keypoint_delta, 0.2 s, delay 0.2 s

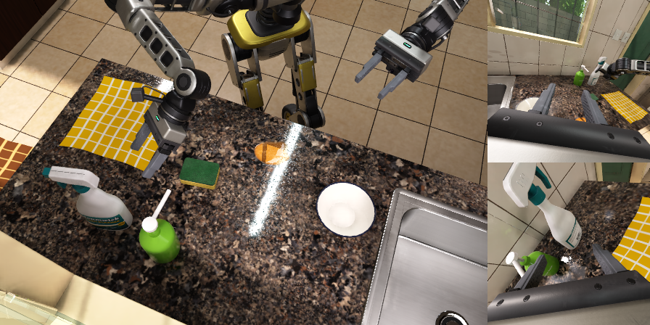R -222 777 424, -58 65 -50, -44 27 86, 88. L 275 651 534, -71 17 -68, -69 0 72, 50. Camera 947, 1 88 47, 100 -1 0

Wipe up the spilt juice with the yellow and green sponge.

R493495498531539515560547525 L500500500500500500500500499
